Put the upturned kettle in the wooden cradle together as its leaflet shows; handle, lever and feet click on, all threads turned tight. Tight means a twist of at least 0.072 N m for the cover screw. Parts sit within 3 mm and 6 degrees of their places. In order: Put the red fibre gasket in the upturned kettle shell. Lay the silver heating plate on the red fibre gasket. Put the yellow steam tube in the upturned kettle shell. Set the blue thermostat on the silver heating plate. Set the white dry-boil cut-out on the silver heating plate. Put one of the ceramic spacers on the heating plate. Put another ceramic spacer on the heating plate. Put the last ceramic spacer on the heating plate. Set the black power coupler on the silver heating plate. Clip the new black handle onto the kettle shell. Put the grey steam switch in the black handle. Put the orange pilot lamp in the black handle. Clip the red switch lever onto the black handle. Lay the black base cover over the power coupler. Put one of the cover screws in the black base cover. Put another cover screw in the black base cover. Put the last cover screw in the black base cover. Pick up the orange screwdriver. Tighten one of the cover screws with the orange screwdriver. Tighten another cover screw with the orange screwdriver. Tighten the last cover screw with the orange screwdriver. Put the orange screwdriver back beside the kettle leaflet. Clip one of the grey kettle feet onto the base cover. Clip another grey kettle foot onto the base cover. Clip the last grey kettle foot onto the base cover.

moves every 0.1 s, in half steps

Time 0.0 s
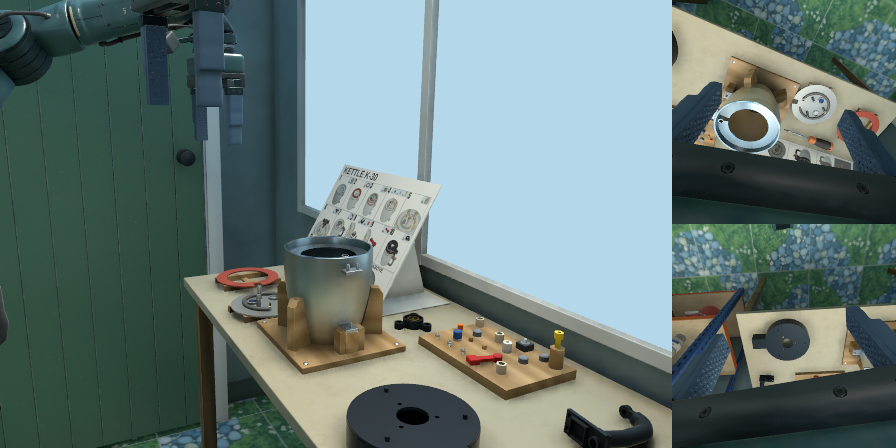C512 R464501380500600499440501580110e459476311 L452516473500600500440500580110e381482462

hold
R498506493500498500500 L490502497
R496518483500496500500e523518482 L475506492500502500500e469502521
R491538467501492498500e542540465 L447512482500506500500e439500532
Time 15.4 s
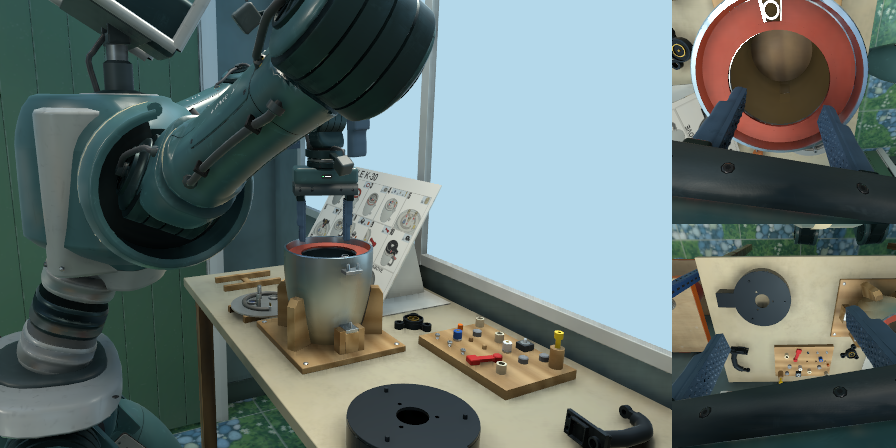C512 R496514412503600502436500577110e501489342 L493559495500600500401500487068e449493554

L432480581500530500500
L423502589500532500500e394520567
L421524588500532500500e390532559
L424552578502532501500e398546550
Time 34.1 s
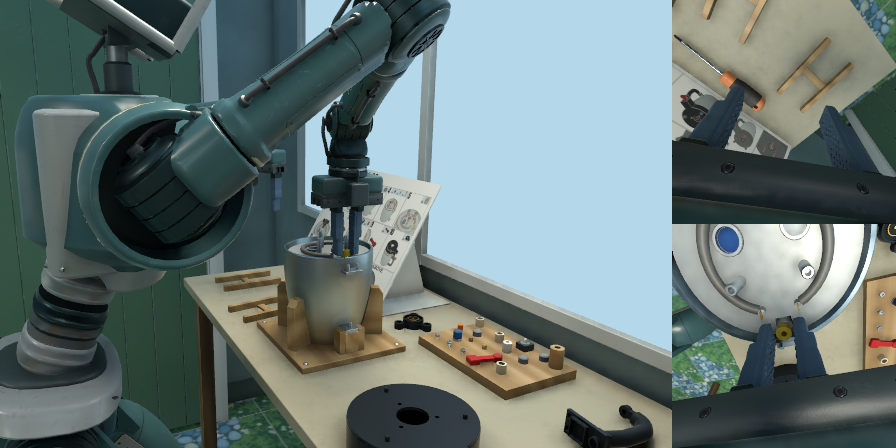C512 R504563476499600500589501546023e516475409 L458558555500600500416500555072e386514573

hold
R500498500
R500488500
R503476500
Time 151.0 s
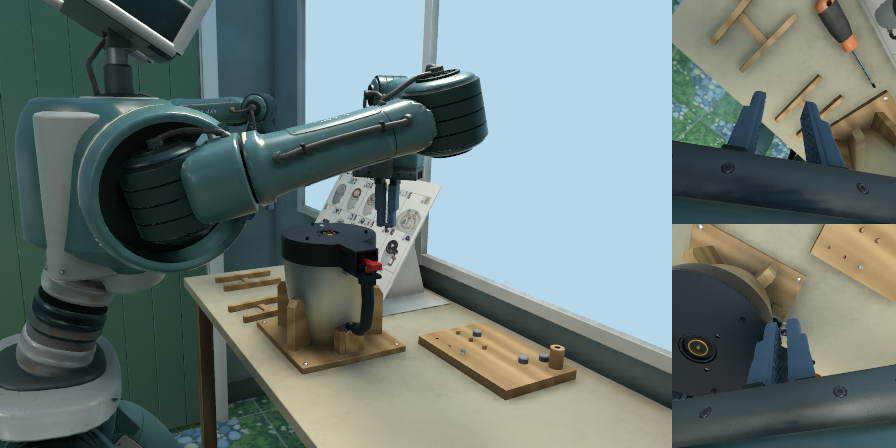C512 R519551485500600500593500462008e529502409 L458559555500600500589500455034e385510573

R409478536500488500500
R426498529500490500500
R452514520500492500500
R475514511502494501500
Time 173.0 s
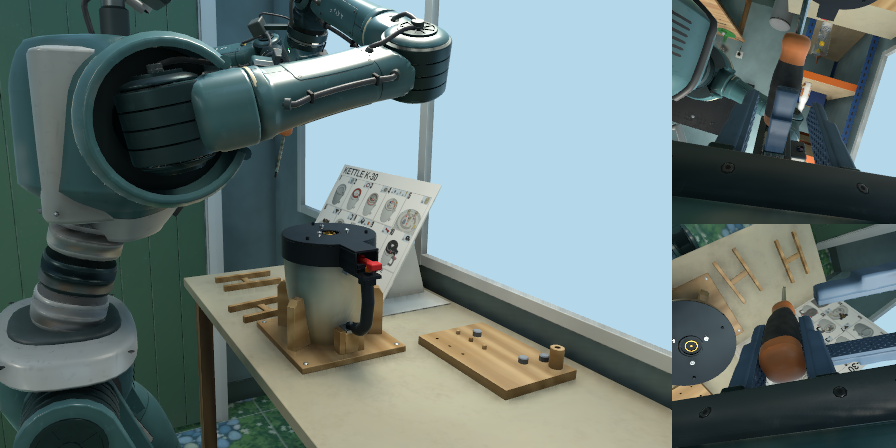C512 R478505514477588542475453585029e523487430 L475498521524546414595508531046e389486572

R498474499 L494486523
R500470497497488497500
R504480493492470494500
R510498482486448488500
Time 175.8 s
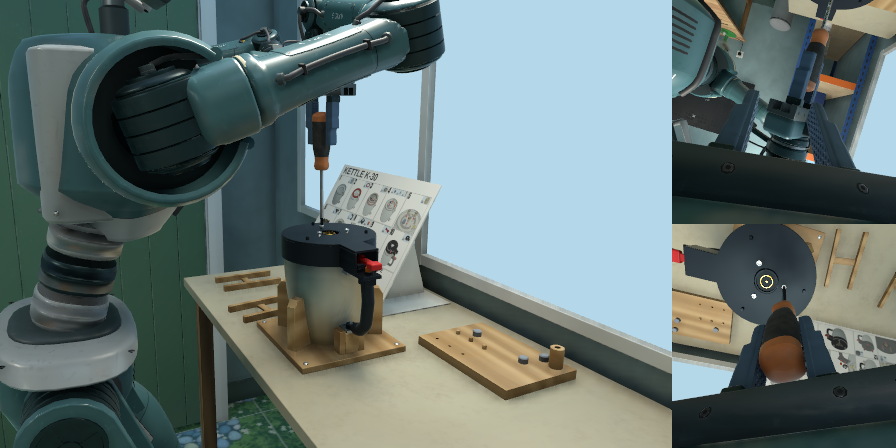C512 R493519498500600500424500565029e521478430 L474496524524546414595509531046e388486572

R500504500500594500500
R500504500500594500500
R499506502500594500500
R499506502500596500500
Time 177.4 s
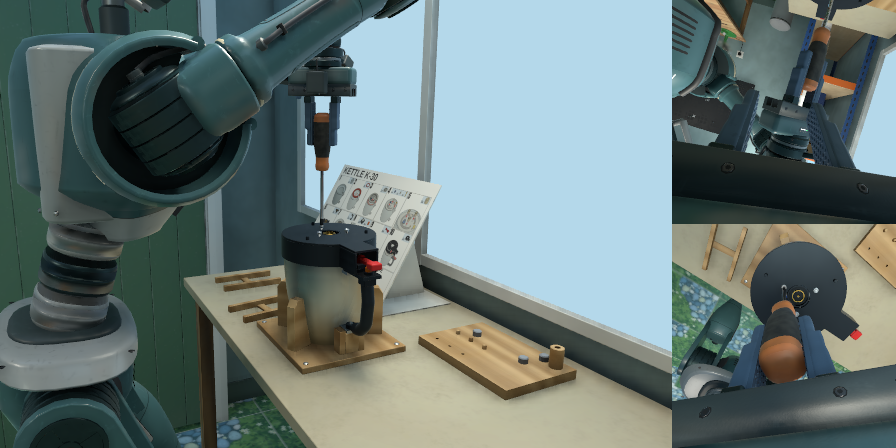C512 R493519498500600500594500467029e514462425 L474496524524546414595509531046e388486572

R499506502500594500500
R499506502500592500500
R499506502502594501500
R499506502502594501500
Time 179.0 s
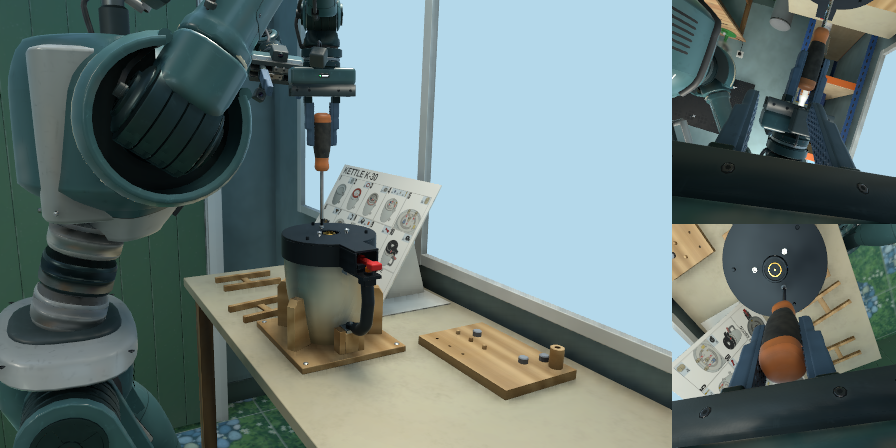C512 R493519498501600499402501482029e492443426 L474496524524546414595509531046e388486572

hold
hold
R499498502
R502490501502492501500
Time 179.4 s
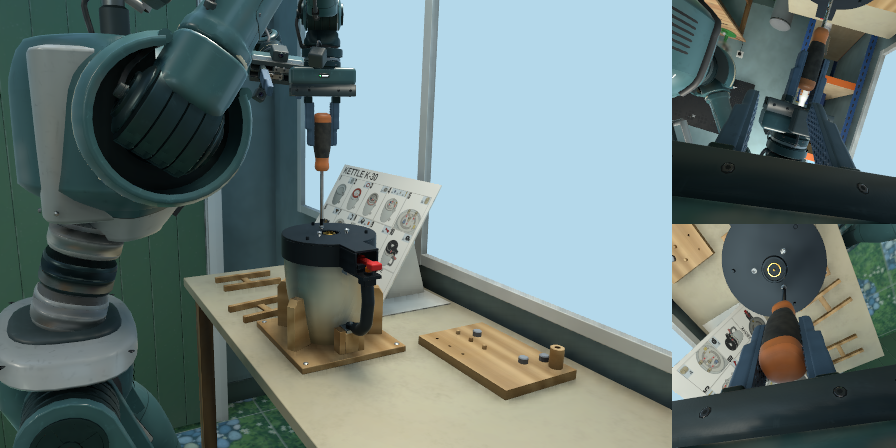C512 R493519498501600499402500482029e492443426 L475496524524546414595509531046e388486572

R502488501502454501500
R500494500502410501500 L500500500
R501500498500390500500
R501500498500388500500
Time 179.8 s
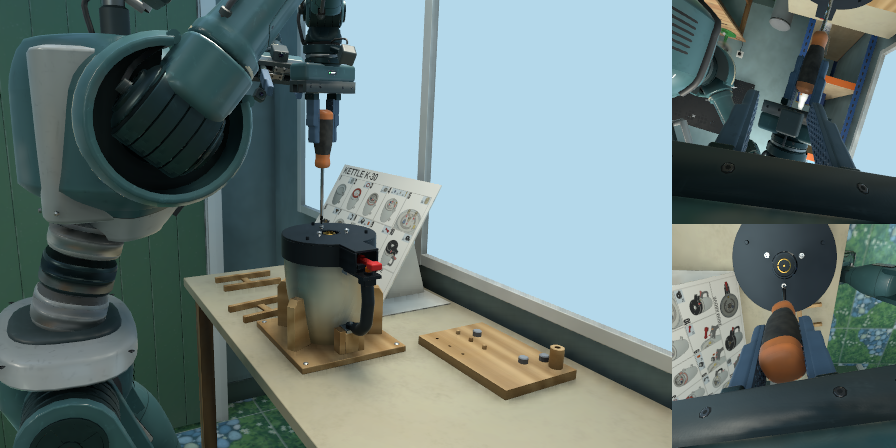C512 R494518498500600500432500426029e499446424 L475496524524546414595509531046e388486572

R500500500500386500500
R499500502501386498500
R500500500501388498500
R498500499500386500500e527528502
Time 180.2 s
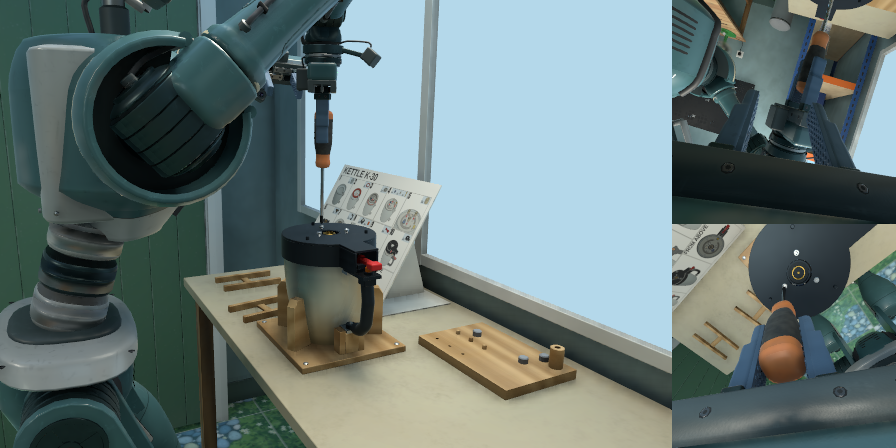C512 R493518498500600500511500401029e507453424 L475496524524546414595509531046e388486572

R500500500500386500500
R500500500501386498500
R500500500501386498500
R500500500500386500500
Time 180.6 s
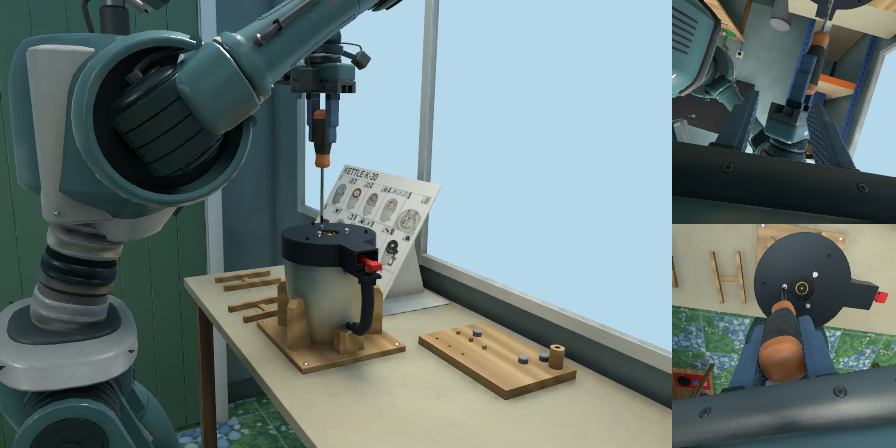C512 R493518498500600501582500443029e512460425 L475496524524546414595509531046e388486572

R500500500500388500500
R500500500500386500500e515526507
R500500500500386500500
R499500502500386500500
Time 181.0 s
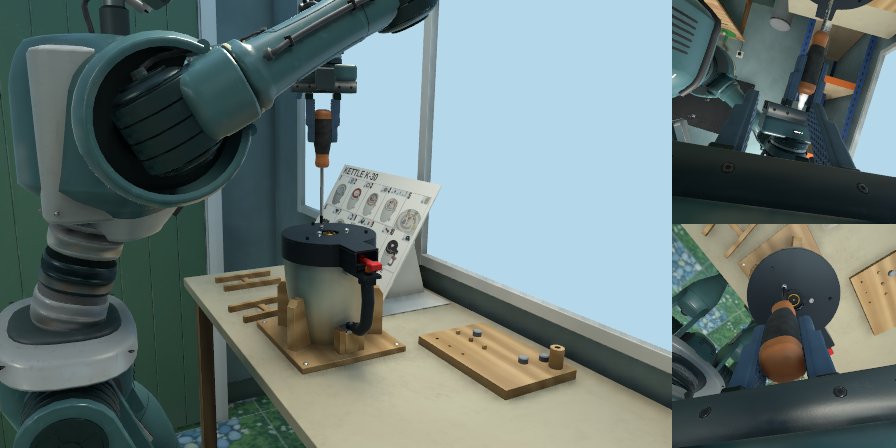C512 R493518498500600500597500523029e516466426 L474496524524546414595509531046e388486572

R500500500500386500500
R500500500500386500500
R500500500500386500500e508522506
R500500500500386500500
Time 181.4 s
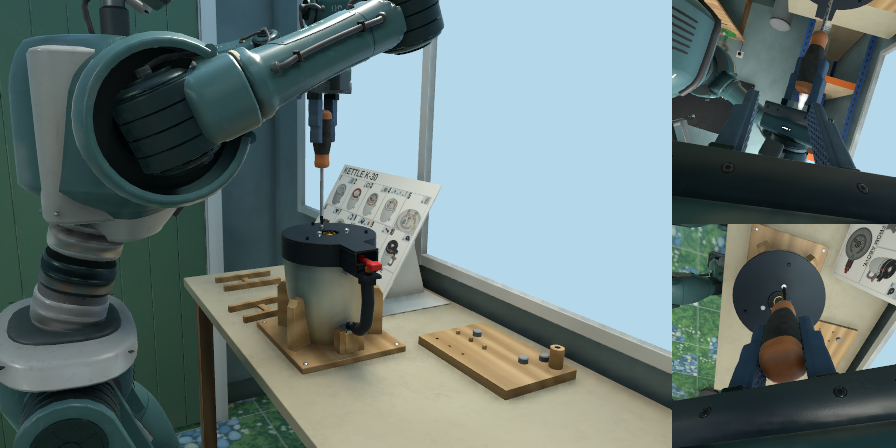C512 R493518498499600500547500588029e519472428 L475496524524546414595509531046e388486572

R499500502500386500500
R500500500500386500500
R500500500500386500500
R498500499500386500500e502502501
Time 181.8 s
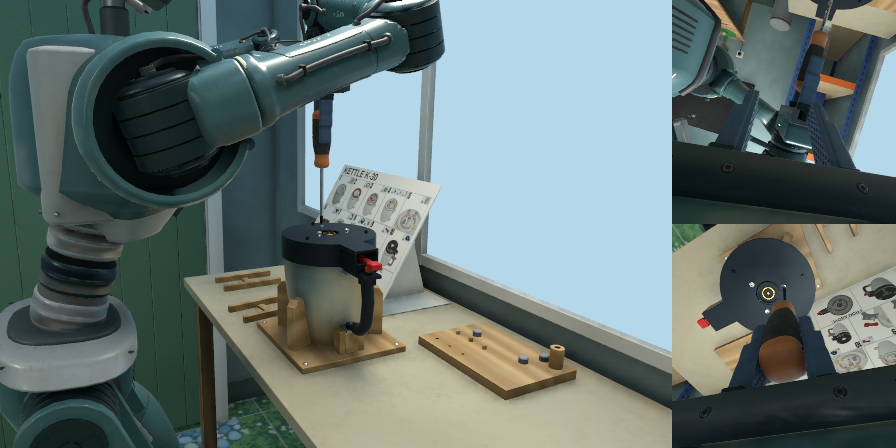C512 R493518498499600500465500594029e520478430 L475496524524546414595509531046e388486572

R500500500500386500500e498492499
R500500500500386500500
R500500500500386500500e500502500
R500500500500386500500e498496499
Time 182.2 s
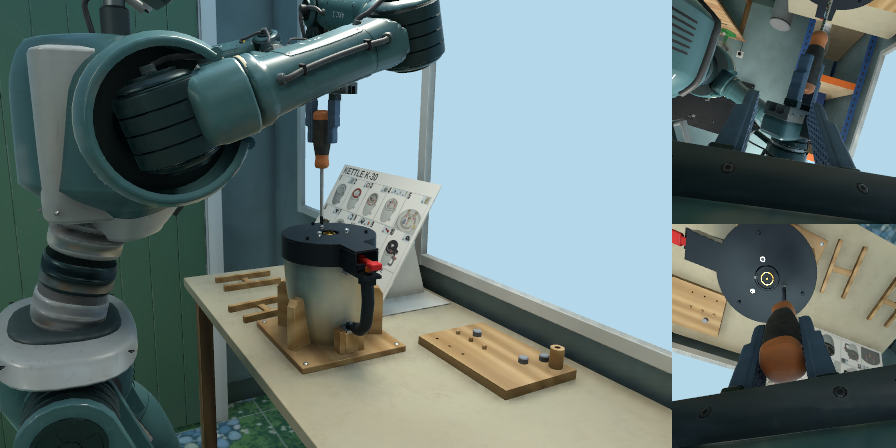C512 R493518498500600500407500536029e520478430 L475496524524546414595509531046e388486572

R500498500500386500500
R500500500500394500500
R500500500500432500500
R500500500
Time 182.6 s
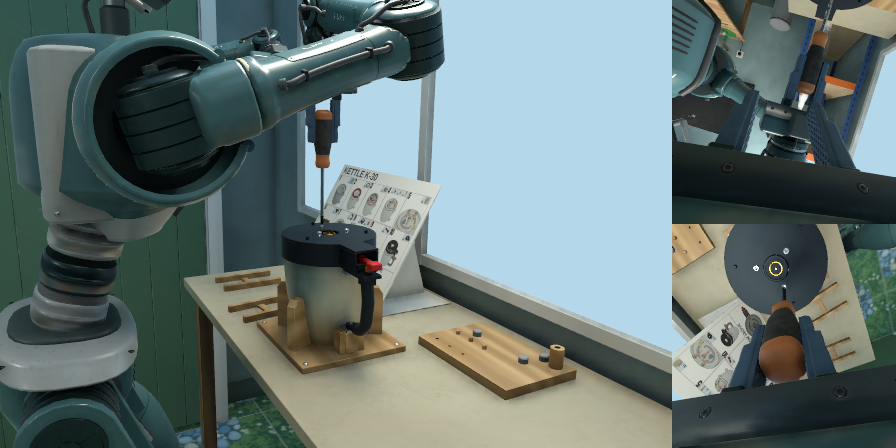C512 R493518498500600499403500475029e521480431 L475496524524546414595509531046e388486572

R499500502500496500500
R500500500
hold
R500504500
R500510500
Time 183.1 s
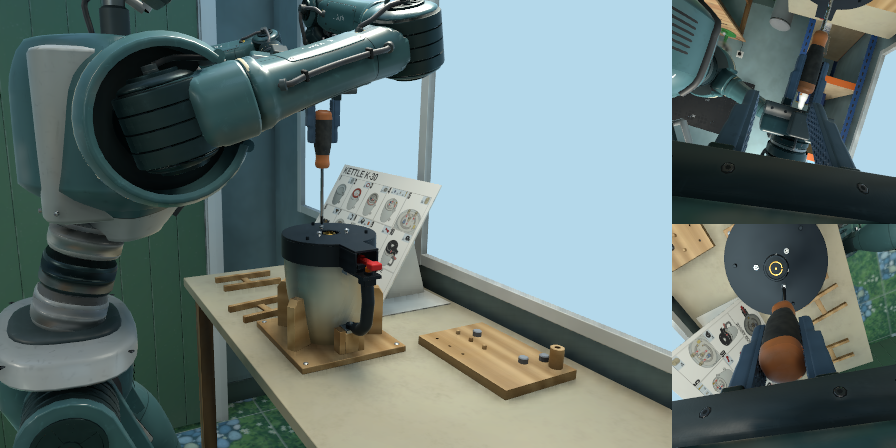C512 R493518498500600499403500475029e521480431 L475496524524546414595509531046e388486572

R500514500
R500514500500506500500
R500512500500538500500
R500510500500574500500
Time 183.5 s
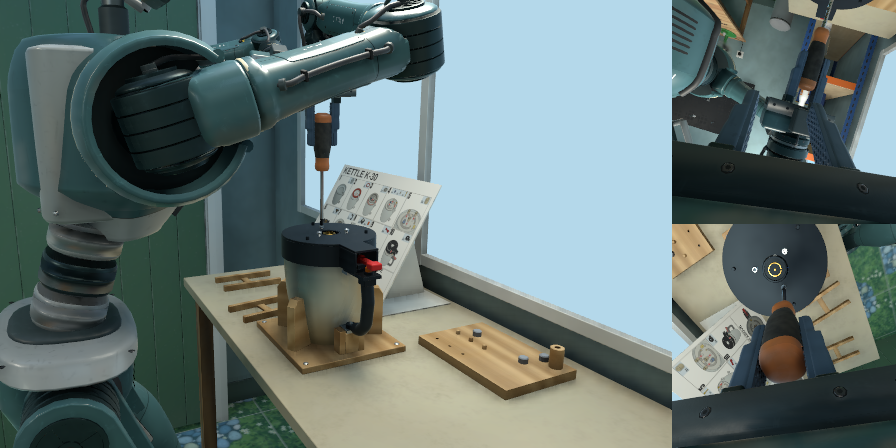C512 R493519498500600500401500486029e521481431 L474496524524546414595508531046e388486572

R500508500500590500500
R500506500500594500500
R500506500500594500500
R500506500500594500500
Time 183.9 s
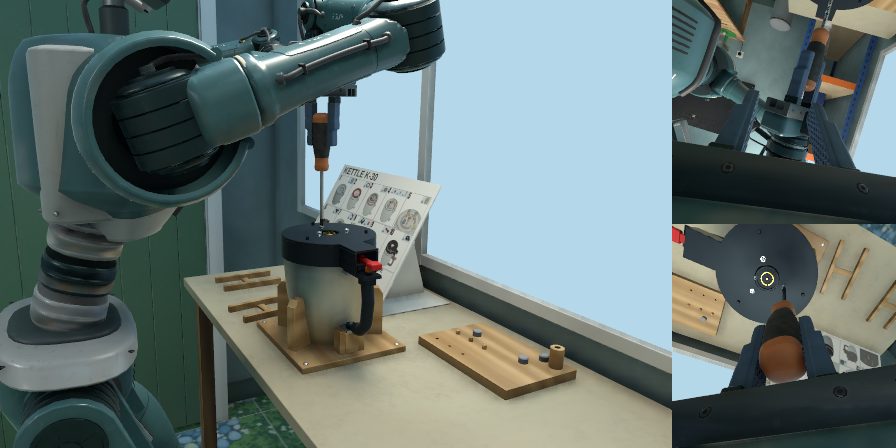C512 R493519498500600500414500551029e520478429 L474496524524546414595509531046e388486572

R500506500500594500500
R500506500500594500500
R500506500500594500500
R500506500500594500500
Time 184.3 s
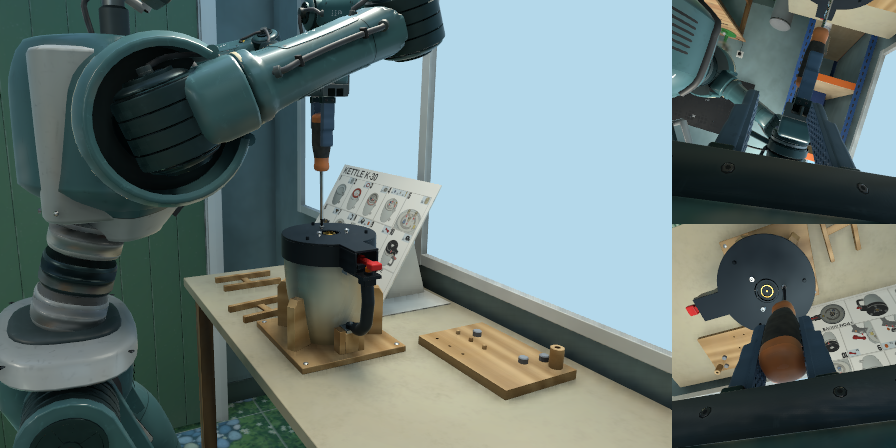C512 R493519498500600500466500594029e519474428 L474496524524546414595509531046e388486572

R500506500500594500500
R500506500500594500500
R500506500500594500500
R500506500500594500500
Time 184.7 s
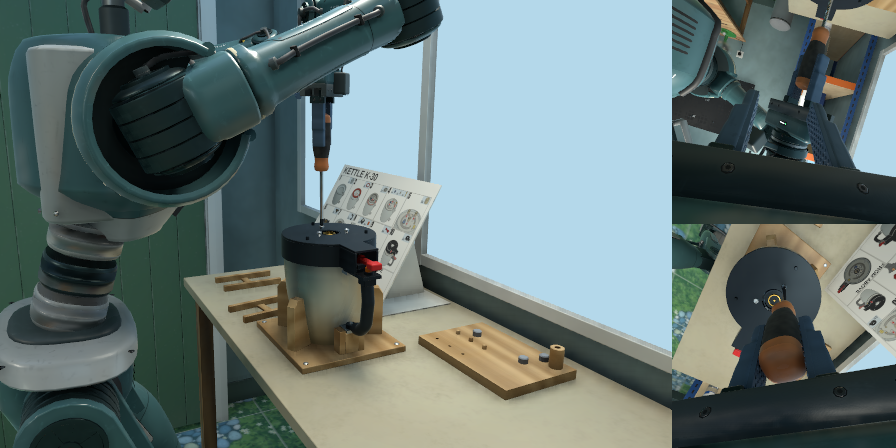C512 R493519498500600500534500594029e518470427 L474496524524546414595509531046e388486572

R500506500500594500500
R500506500500594500500
R500506500500594500500
R500506500500594500500
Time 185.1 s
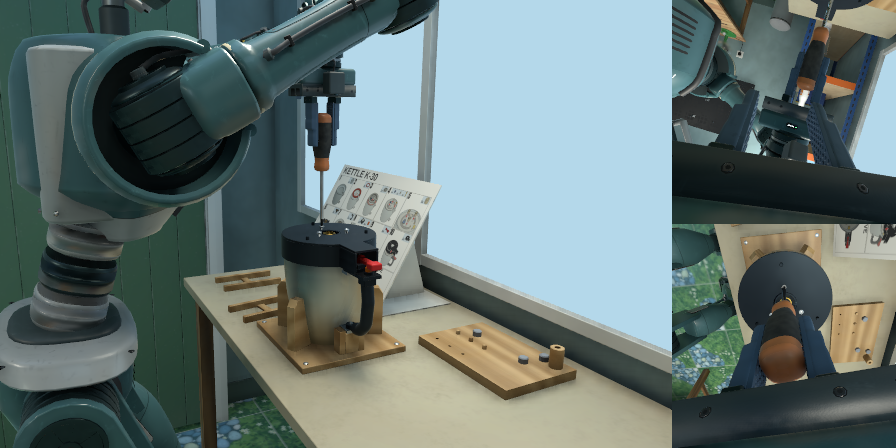C512 R493519498500600500586500551029e516466426 L474496524524546414595509531046e388486572

R500506500500594500500
R500506500500594500500
R500506500500594500500
R500506500500594500500
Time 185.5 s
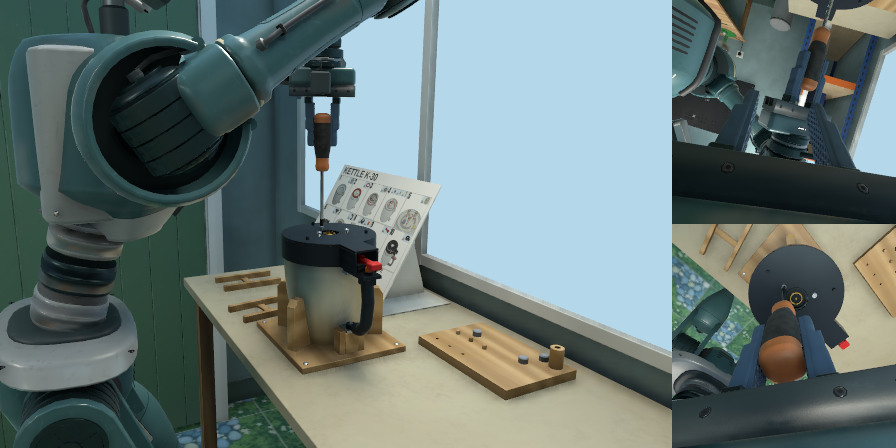C512 R493519498500600500599500484029e513462425 L474496524524546414595509531046e388486572

R500506500500594500500
R499506502500594500500
R499506502500594500500
R500506500500594500500
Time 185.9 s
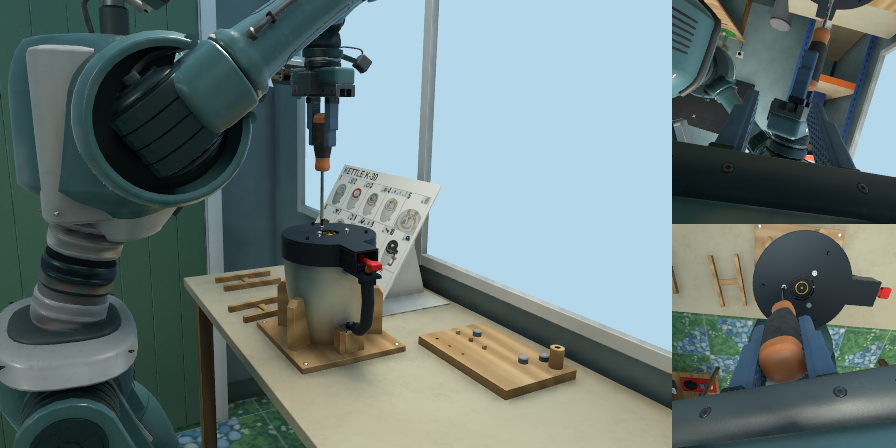C512 R493519498500600500566500425029e510457425 L474496524524546414595509531046e388486572

R500506500500594500500
R500508500500594500500
R500506500499594502500
R500506500499594502500
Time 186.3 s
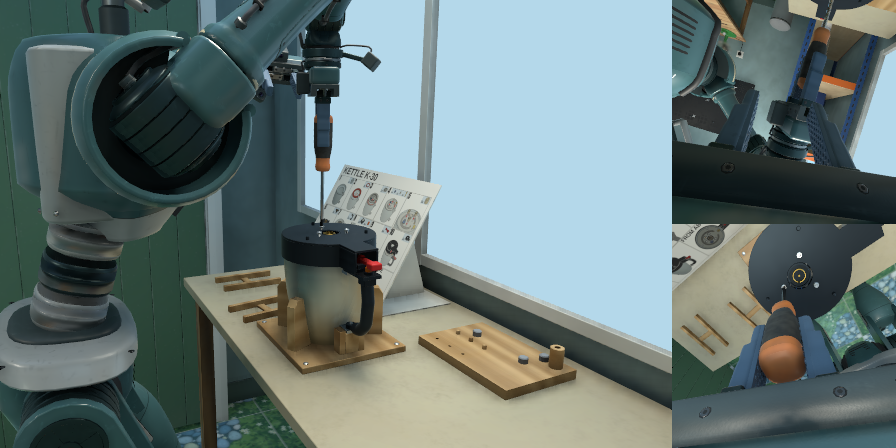C512 R493519498500600500502500400029e505452424 L474496524524546414595509531046e388486572

R499506502500594500500
R499506502500594500500
R499506502500594500500
R500506500500594500500
